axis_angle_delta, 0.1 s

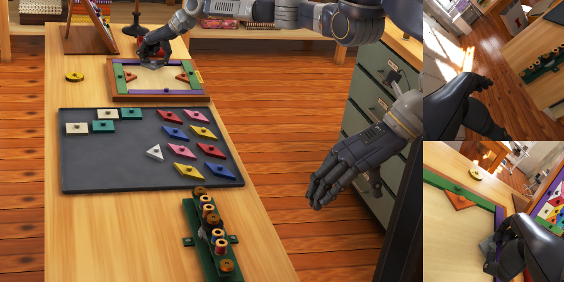R 483 -722 22, 6 -2 -100, 94 -32 6, 10, tips 18 29 106, 18 63 108, 7 44 65, -10 42 59, -21 41 53. L 335 346 251, 0 0 -100, -100 0 0, 96, tips 15 12 123, 21 -106 124, 4 -106 125, -13 -107 122, -28 -104 102. Base. Camera 812 1149 827, -25 -84 -49, -97 23 10

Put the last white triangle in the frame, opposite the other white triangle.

right position: 0.1 0.7 2.1; rotation: 0.02 0.02 1.00 2.5; gripper: 1.0; thumb: 0.0 0.1 0.0; index: -0.1 0.2 0.0; middle: 0.0 -0.1 0.5; ring: 0.0 0.0 0.3; little: 0.0 -0.2 0.3
left position: 0.0 0.0 0.0; rotation: -0.41 -0.89 0.21 0.1
base: 0.0 0.0 0.0
